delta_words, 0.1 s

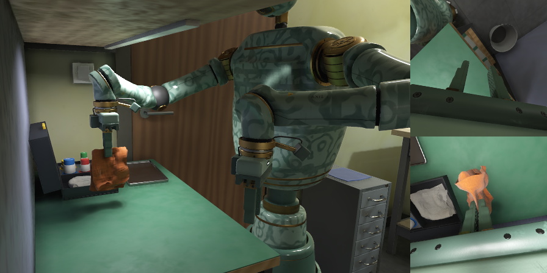R -282 236 913, 1 100 -1, 47 -2 -88, 3. L 102 271 594, -1 100 0, -38 -1 -92, 36. Base. Camera 404, 1 19 98, 100 -3 0

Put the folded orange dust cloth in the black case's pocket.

R left 41 down 1 away 31 tipleft 1 close 3 L right 0 B500500500
